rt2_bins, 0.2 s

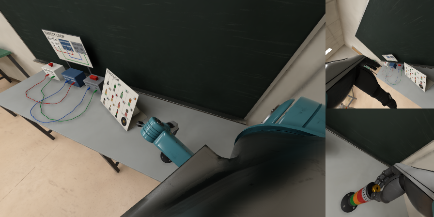R 314 -273 248, 0 0 -100, 13 -99 0, 21, tips 15 26 125, 24 62 125, 6 62 125. L 343 -66 979, 21 -1 -98, -98 0 -21, 96, tips 15 12 123, 21 -106 124, 4 -106 125. Base. Camera 76 -48 827, 52 -41 -75, -61 -79 0

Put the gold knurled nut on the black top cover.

0 128 128 128 128 128 197 188 128 126 128 128 130 128 128 130 128 128 128 128 128 128 128 0 128 128 128 128 128 128 128 128 128 128 128 128
